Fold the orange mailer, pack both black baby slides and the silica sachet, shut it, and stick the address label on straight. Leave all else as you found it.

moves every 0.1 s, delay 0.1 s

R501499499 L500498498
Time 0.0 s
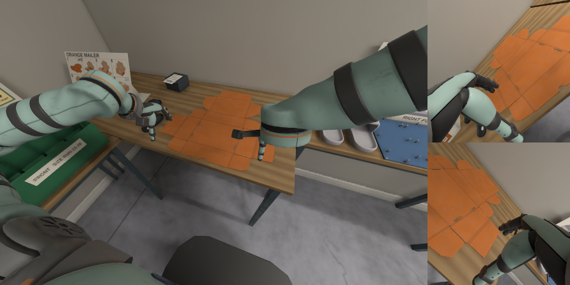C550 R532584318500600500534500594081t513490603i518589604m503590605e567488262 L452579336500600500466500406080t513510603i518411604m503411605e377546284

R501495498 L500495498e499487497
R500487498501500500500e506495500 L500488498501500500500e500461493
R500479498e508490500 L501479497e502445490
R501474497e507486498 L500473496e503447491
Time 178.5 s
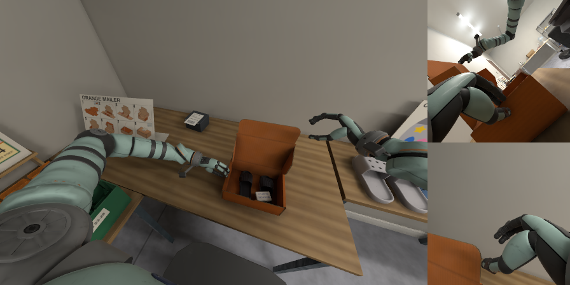C545 R575571335436558550528458586040t513513604i518565605m504565605e630564228 L506630332565573479431568522014t513472604i518446606m503444606e414570320

Li500505499m500509499
Lm500510498
Li500506498m500511498
R501499500 Li500506498m500512498
R502499500 Li500507498
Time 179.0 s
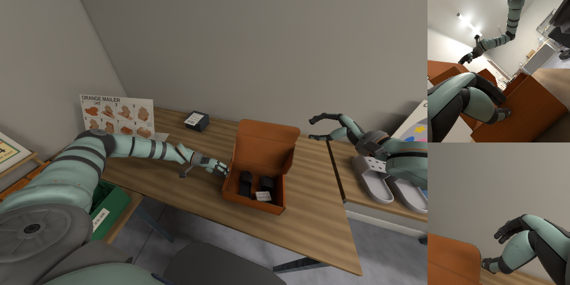C545 R575571335436558550528458586040t513513604i518565605m504565605e630564228 L507630332566573479431569522014t513472604i518447606m503445606e414570320

Lm501512497
Lm501513497
R500499500
Li500507498m500514497
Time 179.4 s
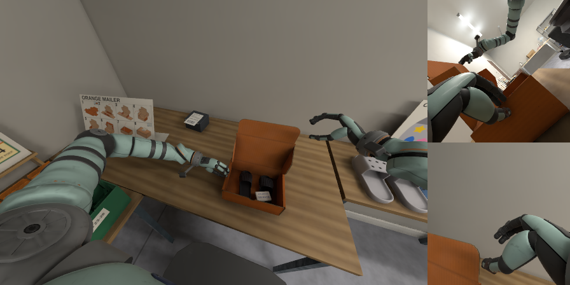C545 R575571335436558550528458586040t513513604i518565605m504565605e630564228 L507630332566573480431569522012t513472604i518448605m504446606e414570320

hold
Lm500514496
R498500502 Lm501515496
R486505505
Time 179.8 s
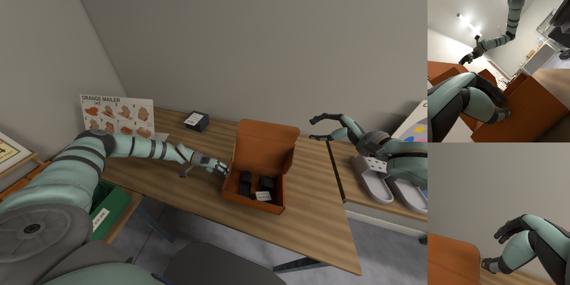C545 R575571335436558550528457586040t513513604i518565605m504565605e630564228 L507630332566573480431569522011t513472604i518449605m503447606e414570321

R473510508500499500500 Lm501515495
R470508510
R471504509 Li499505499m500515495
R472502508 Lm500516494
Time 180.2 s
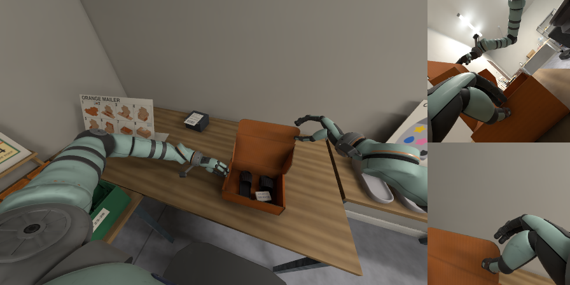C545 R564575338435558549527458586040t513513604i518565605m504565605e626573235 L507630332566573480431569522011t513472604i518450605m504447606e414570320

R474501508
R474501509
R476501509
R485501506 Lm502517493
